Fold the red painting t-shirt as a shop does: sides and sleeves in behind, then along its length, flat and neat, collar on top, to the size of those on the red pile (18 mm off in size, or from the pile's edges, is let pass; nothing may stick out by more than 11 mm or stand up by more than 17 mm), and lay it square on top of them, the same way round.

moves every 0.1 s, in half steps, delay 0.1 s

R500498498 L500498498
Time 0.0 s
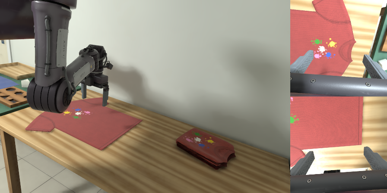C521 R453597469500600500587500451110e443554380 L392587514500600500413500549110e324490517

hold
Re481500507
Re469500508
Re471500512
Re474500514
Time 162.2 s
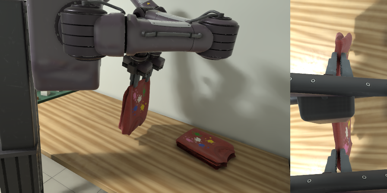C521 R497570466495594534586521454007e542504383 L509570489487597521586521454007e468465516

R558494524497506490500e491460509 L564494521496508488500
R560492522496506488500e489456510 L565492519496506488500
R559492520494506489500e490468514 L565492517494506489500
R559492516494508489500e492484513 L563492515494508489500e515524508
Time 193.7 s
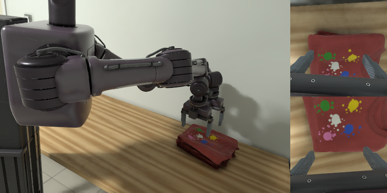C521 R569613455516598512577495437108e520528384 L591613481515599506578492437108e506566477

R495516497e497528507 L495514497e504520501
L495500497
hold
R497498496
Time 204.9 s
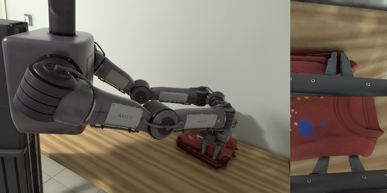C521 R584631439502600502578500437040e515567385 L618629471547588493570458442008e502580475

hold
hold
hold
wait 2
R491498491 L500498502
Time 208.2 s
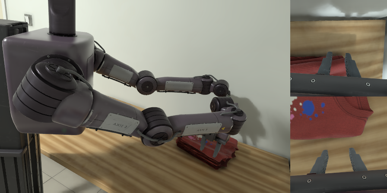C521 R579622430502600509577504437046e513572383 L619617480541591495572464441028e507570478

L482480499503500506500
hold
hold
hold
hold
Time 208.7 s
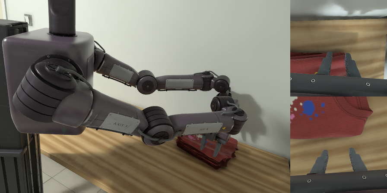C521 R579622430502600509577504437046e514571383 L617613480538592496573467440028e507569478

R493496495
hold
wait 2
R493492497 L493492495
R493480497e503482495 L493482495e502476500
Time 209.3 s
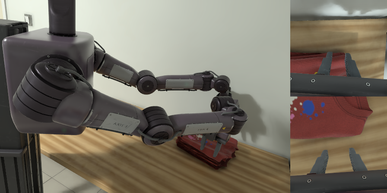C521 R579622430502600509577504437046e514571384 L617613480538592496573467440028e507569478

R493464497e503466493 L495466497e504456499
R493452495e503456495 L496452499e504446499
R493446495e502456500 L493444497e506446499
R493450495e502458500 L495450497e504448499
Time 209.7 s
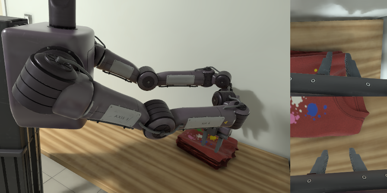C521 R579613430502600509577504436046e514562384 L617605480538592496573467440028e507561478

R493456495e501460496 L495458497e504450499
R493456495e501460496 L495460497e504450501
R493456497e501460496 L495458497e504450501
R492460497e503462493 L493460497e504452501
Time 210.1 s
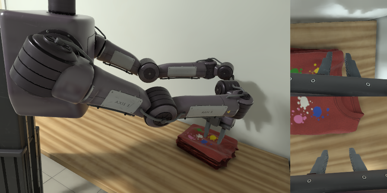C521 R579604430501600509577505436046e514553384 L617596480538592496573467440028e507552478

R493470495e505466489 L493470497e502454502
R493484495e502480488 L496486499e502466500
Le504482497
L495498497
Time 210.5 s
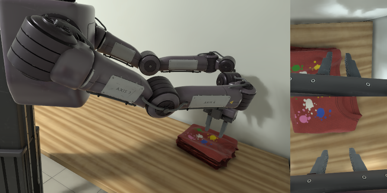C521 R579599430502600509578504437046e514549383 L617591480538592496573467440028e507547478

hold
hold
R493494497500500500503 L489496495500500500504
R496494499500500498510 L483498496500500502513
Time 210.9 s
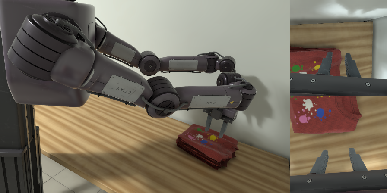C521 R579599430502600509577504437046e514549383 L617591480538592496573467440028e507547477

R496494501 L477500497503500504500
R498494500502500500519 L475500495503500506524
R498494502 L471500496503500508500
R498494502502500498509 L467500495503502510528
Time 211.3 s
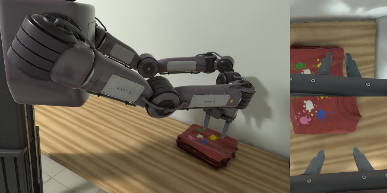C521 R580599431502600509577504437065e514549383 L613591480535594498574471440043e505551477

R499494504 L467500495503502510500
R499494504502500498508 L467502497503500508511
R501494504 L467502497503500508500
R501494504502500498509 L467500497503500508511
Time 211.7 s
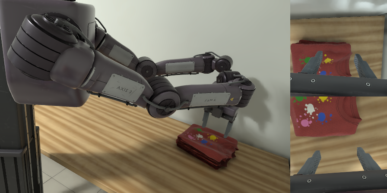C521 R580598433504599510577503437082e514549383 L607592480529596499575476438074e504554476

R501494504 L467500497503500510500
R499496506502500500509 L467502497503502510511
R499494504504500497500 L467502497505502507500
R499494504504500497507 L467500497505500507509
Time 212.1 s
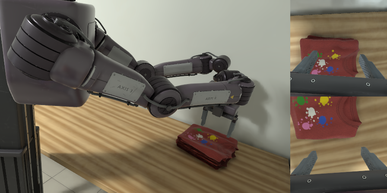C521 R582598435505599511577503437100e514548383 L600593480523597502576483438097e502557474

R499494504 L469500496503500508500
R500494502500500498503 L473500498503500508504
R498496502 L479500497503500506500
R498496500502500500500 L486498498501500504500
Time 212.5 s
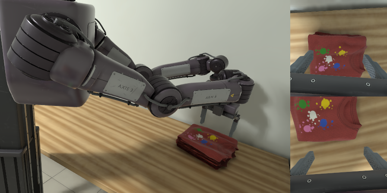C521 R583597436506599512577503437110e514548383 L594594479518598505577489437110e501561472

L490498497
hold
hold
hold
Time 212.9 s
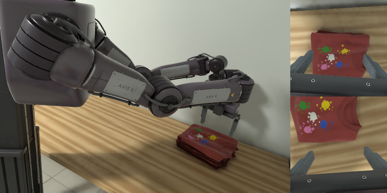C521 R583597437506599513577503437110e515548383 L593594479516599505577491437110e500562471

hold
L498496498
hold
L498498498
L498498498
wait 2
L495498497502498502500
L493500497502492502500
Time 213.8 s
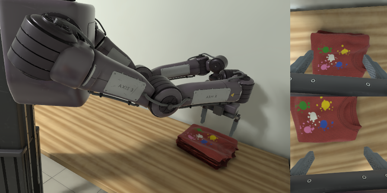C521 R583597437506599513577503437110e515548383 L593594480516599505577491437110e500561471

L490502497500488502500
L488504498498484502497
L487506496498480502500
L485508496500478502500
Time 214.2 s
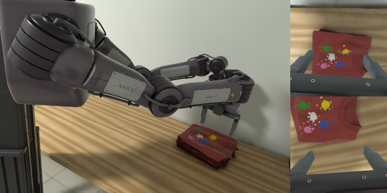C521 R583597437506599513577503437110e515548383 L592595480514599506583492444110e500562470

L483510496500474502500
L481510497498472502495
L481512495498472502500
L481512495498470502500
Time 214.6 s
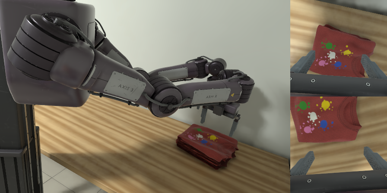C521 R583597437506599513577503437110e515548383 L589597479510599508592493461102e498565470

L483512496496470503500
L483512496496470503496
L483512496498472502500
L483514494498472502500
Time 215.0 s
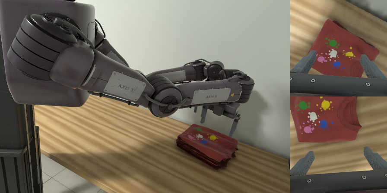C521 R583597437506599513577503437110e515548383 L585600479507599508599495484098e496568469

L483514496498472500500
L483512496498472500496
L483514496498472502500
L485514496498472500500
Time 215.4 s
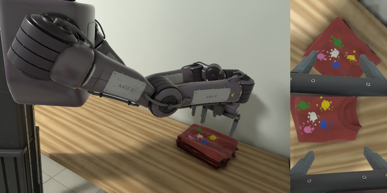C521 R583597437506599513577503437110e515548383 L582604478503600507600496509094e493571468

L485514496498472500500
L485514496496470501495
L485514496496468501500
L485516494496468501500
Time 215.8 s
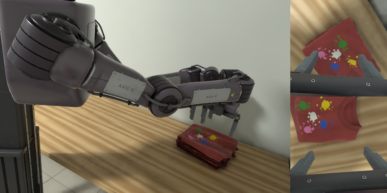C521 R583597437506599513577503437110e515548383 L579608478502600506596497529089e491573468

L485514494498468500500
L485514494498468500495
L483518496496468501500
L485516496496470501500
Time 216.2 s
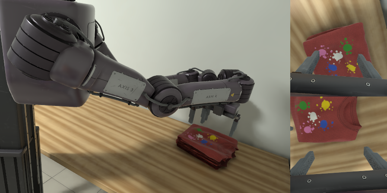C521 R583597437506599513577503437110e515548383 L576612477500600503586498552084e488576468

L487516496498474500500
L489518495498476498500
L490518497498480498500
L492518497500486500497
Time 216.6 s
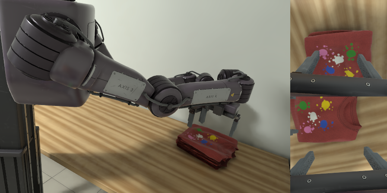C521 R583597437506599513577503437110e515548383 L574616477500600501572499569084e485578467

L493518497500490500500
L493520497500492500500
L496522499500494500500
L496522499500496500500
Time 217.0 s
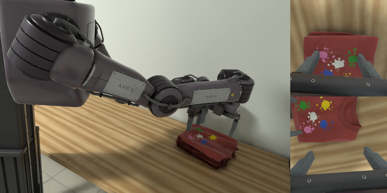C521 R583597437506599513577503437110e515548383 L573621476500600500565500576081e483579468

L496520499
L496518499502498500500
L498514498
L498512498500498500500
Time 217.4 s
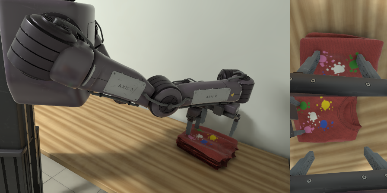C521 R583597437506599513577503437110e515548383 L572626476500600501564500577081e482580468

L498508498
L498506498
hold
hold
